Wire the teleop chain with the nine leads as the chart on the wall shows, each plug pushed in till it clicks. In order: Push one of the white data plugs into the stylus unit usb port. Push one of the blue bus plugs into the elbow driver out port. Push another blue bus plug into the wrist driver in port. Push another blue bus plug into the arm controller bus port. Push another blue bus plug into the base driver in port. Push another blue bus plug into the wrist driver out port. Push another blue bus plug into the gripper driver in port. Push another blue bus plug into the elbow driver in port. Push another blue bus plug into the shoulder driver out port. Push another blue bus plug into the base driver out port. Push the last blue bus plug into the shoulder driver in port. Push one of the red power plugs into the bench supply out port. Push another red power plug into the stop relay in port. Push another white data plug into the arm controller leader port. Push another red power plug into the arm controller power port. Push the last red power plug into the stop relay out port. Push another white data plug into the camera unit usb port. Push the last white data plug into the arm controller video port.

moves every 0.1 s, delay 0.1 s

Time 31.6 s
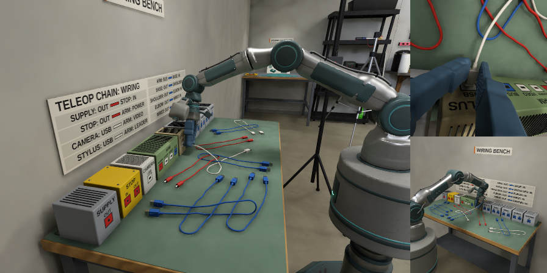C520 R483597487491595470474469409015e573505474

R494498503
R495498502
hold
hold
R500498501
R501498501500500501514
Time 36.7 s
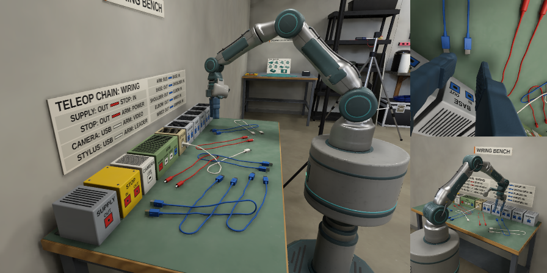C520 R515584552503599487531487406036e587477517

R504525527505487501500
R502528514503494501500
R501518504502498501500
hold
R501498499
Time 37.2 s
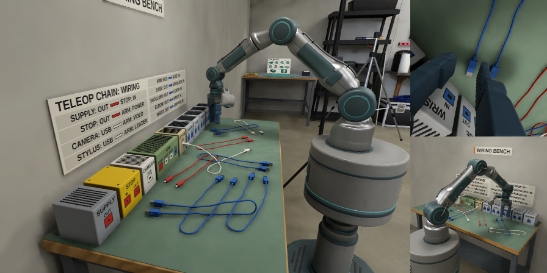C520 R517595562503600493546492412036e585482522

hold
R501500499499500499488
R501504498495501497500
R500509497491502495500
R501512496488502494500
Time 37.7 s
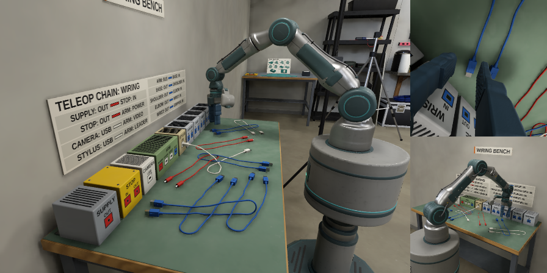C520 R517596562506599489545487412025e582486524

R501512496488501494500
R501511497
R501511498498501499500
R501508498
R501507499500500500496
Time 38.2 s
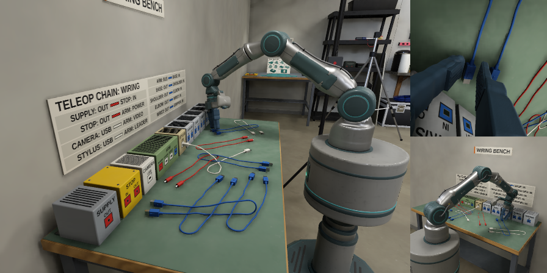C520 R517602561512596476542473413024e579494529

R500504500
R500503501
R500502501
R501502500
R501501500
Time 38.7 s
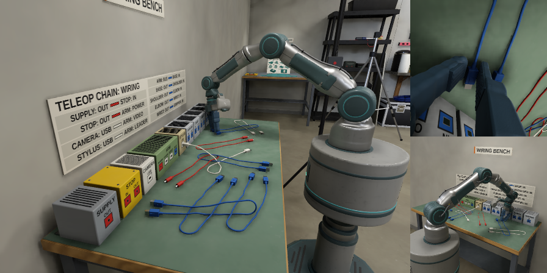C520 R517605561512596476542473414020e578496530

R501501499500500500481
hold
hold
hold
hold
